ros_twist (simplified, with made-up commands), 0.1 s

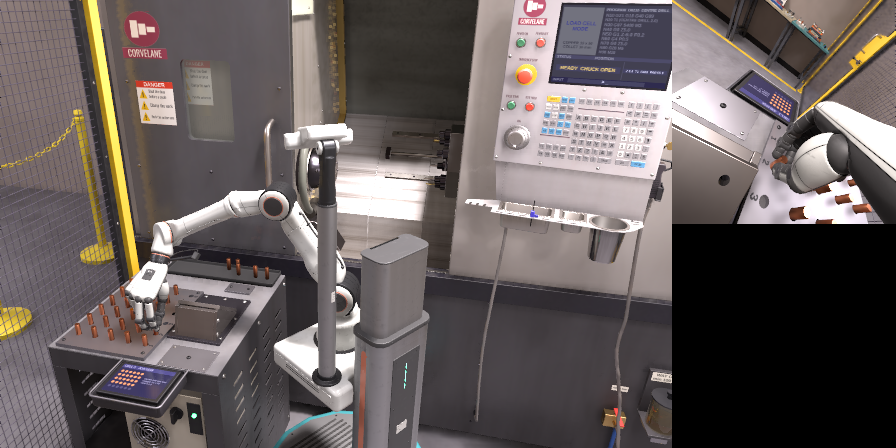R 428 466 895, -3 4 -100, -51 86 5, 4, tips 22 55 176, 34 80 177, 8 81 177, -14 61 79, -31 59 72. Base. Camera -1005 972 1863, 68 -61 -40, -66 -75 1

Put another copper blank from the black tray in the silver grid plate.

twist: {linear: {x: 0.000, y: 0.000, z: 0.000}, angular: {x: 0.00, y: 0.00, z: 0.00}}
gripper: {position: 0.000}
thumb: {thumb_x: 0.000, thumb_y: 0.000, thumb_z: 0.000}
index: {index_x: 0.000, index_y: 0.000, index_z: 0.000}
middle: {middle_x: 0.000, middle_y: 0.000, middle_z: 0.000}
ring: {ring_x: 0.000, ring_y: 0.000, ring_z: 0.000}
little: {little_x: 0.000, little_y: 0.000, little_z: 0.000}
cmd_vel: {linear: {x: 0.000, y: 0.000}, angular: {z: 0.00}}
